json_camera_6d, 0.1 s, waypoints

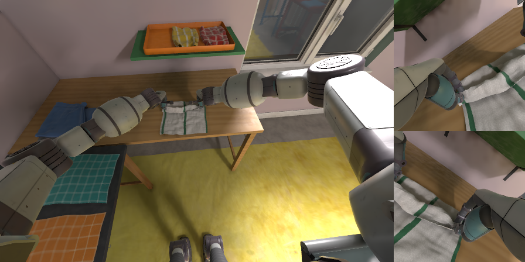R 26 -167 974, -3 46 89, -13 -88 46, 0, tips 23 50 151, 30 69 153, 6 70 153. L -213 -157 968, 0 46 89, 7 89 -46, 0, tips 22 -52 151, 30 -71 154, 6 -65 151. Base. Head -6 54. Camera 749, 0 -58 -81
{"right": {"position": [0.026, -0.167, 0.974], "rotation": [-0.991, 0.105, -0.084, -0.132, -0.880, 0.457], "gripper": 0.000, "thumb": [0.023, 0.050, 0.151], "index": [0.030, 0.069, 0.153], "middle": [0.006, 0.070, 0.153]}, "left": {"position": [-0.213, -0.157, 0.968], "rotation": [0.998, -0.060, 0.030, 0.067, 0.886, -0.459], "gripper": 0.000, "thumb": [0.022, -0.052, 0.151], "index": [0.030, -0.071, 0.154], "middle": [0.006, -0.065, 0.151]}, "base": [0.000, 0.000, 0.000], "head": [-0.099, 0.951]}

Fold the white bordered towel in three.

{"right": {"position": [0.026, -0.164, 0.970], "rotation": [-0.991, 0.105, -0.084, -0.132, -0.880, 0.456], "gripper": 0.001, "thumb": [0.025, 0.073, 0.141], "index": [0.029, 0.052, 0.146], "middle": [0.006, 0.064, 0.150]}, "left": {"position": [-0.213, -0.154, 0.966], "rotation": [0.998, -0.057, 0.033, 0.066, 0.889, -0.454], "gripper": 0.000, "thumb": [0.025, -0.075, 0.141], "index": [0.029, -0.053, 0.147], "middle": [0.007, -0.062, 0.150]}, "base": [0.000, 0.000, 0.000], "head": [-0.097, 0.951]}
